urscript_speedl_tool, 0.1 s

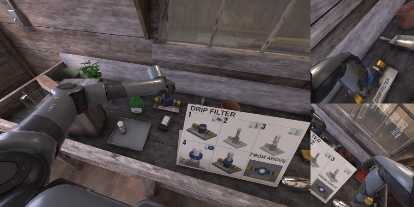R 532 273 163, 0 100 -1, 14 0 99, 96, tips 17 -13 122, 29 106 123, 6 107 125, -18 107 121. L 79 534 571, 1 100 -1, -62 0 -78, 48, tips 16 -16 123, 27 -80 125, 6 -80 125, -15 -72 120. Base. Head 16 47. Camera 629, 0 73 68, 100 0 0

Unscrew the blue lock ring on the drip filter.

speedl(in_tool([0.080, 0.203, 0.054, 0.00, -0.03, -0.29]), a=5) # right
rq_move(0) # right
set_thumb([0.000, 0.000, 0.000]) # right
set_index([0.000, 0.000, 0.000]) # right
set_middle([0.000, 0.000, 0.000]) # right
set_ring([0.000, 0.000, 0.000]) # right
speedl(in_tool([0.011, 0.000, -0.001, -0.03, 0.02, -1.83]), a=5) # left
rq_move(167) # left
set_thumb([0.000, 0.000, 0.000]) # left
set_index([0.000, 0.000, 0.000]) # left
set_middle([0.000, 0.000, 0.000]) # left
set_ring([0.000, 0.000, 0.000]) # left
set_base([0.000, 0.000, 0.00])
set_head([0.00, 0.00])
